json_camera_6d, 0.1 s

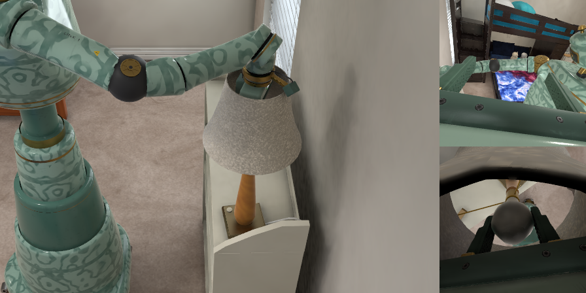R 79 -63 1438, -4 71 70, -34 65 -68, 56. L -102 -667 1343, -28 71 -64, -96 -23 16, 110. Camera 1339, 3 -71 -70
{"right": {"position": [0.079, -0.063, 1.438], "rotation": [0.939, 0.267, -0.217, -0.342, 0.648, -0.681], "gripper": 0.056}, "left": {"position": [-0.102, -0.667, 1.343], "rotation": [0.035, -0.661, -0.749, -0.960, -0.231, 0.159], "gripper": 0.110}}

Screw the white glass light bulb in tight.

{"right": {"position": [0.079, -0.063, 1.438], "rotation": [0.939, 0.268, -0.217, -0.342, 0.648, -0.680], "gripper": 0.050}, "left": {"position": [-0.102, -0.667, 1.343], "rotation": [0.034, -0.661, -0.749, -0.960, -0.231, 0.160], "gripper": 0.110}}
